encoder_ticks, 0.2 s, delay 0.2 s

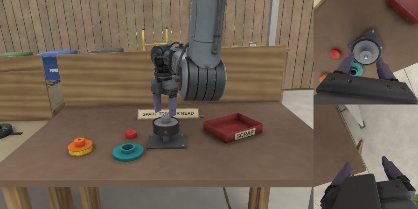R joints -20 3 -6 115 11 -95 -4, 315 -233 130, 0 0 -100, 0 -100 0, 94. L joints -12 1 19 107 40 -98 90, 309 422 132, 0 0 -100, -53 -85 0, 66. Torso joints 667. Base. Camera -546 221 467, 91 25 -33, 24 -97 -5
1823,2085,1977,3351,2171,972,2004,94,1911,2064,2265,3263,2507,937,3069,66,667,0,0,2048

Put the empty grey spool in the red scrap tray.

1823,2084,1977,3351,2171,972,2004,94,1932,2021,2299,3212,2500,997,3031,66,667,0,0,2048
